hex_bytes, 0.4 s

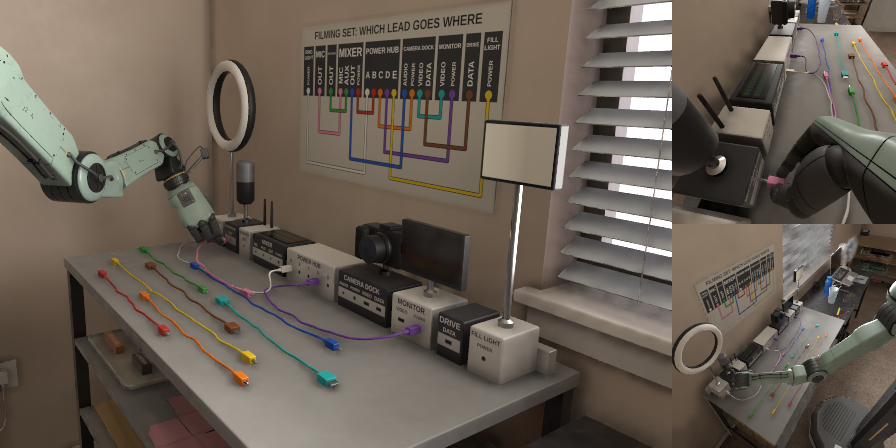R -298 374 1488, 29 82 49, 43 34 -83, 1, tips 20 42 148, 22 70 150, 8 54 76, -14 52 68. Base. Camera 1217, 1 22 98, 100 -3 0

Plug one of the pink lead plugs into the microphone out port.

86A7F08458127F2806FFF800800800800800800800800800800800800800800800
